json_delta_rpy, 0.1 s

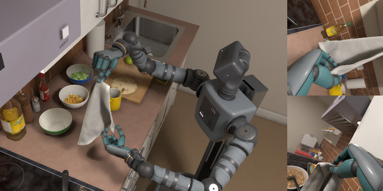R 598 -102 428, 53 48 -70, 67 27 69, 0, tips 16 39 125, 16 54 126, 6 45 63, -10 43 56, -22 42 50. L 557 -56 191, -24 -96 15, -91 28 30, 16, tips 15 -26 124, 15 -70 125, 6 -43 74, -10 -40 66, -21 -39 60. Camera 868 664 1116, -38 -63 -68, -90 41 12

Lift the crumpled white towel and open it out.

{"left": {"grip": 0.11, "thumb": {"thumb_x": 0.1, "thumb_y": -2.4, "thumb_z": 0.0}, "index": {"index_x": 0.1, "index_y": 2.3, "index_z": 0.1}}}
